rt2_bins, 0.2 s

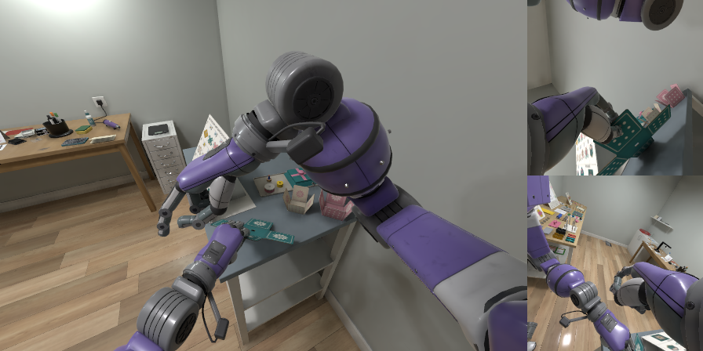R 356 -17 343, -11 12 -99, 36 93 7, 0, tips 33 78 95, 29 110 121, 5 40 64, -10 38 59. L 459 -79 152, 59 -45 -67, -41 55 -73, 0, tips 16 -42 123, 21 -55 125, 4 -51 125, -12 -49 121. Base. Camera 158 -29 576, 76 -27 -60, -34 -94 0

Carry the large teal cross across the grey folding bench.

0 128 128 128 128 128 128 255 128 128 128 128 128 128 128 128 128 128 128 128 121 134 113 128 128 128 255 128 129 129 127 129 127 128 128 128 128 127 129 128 128 128
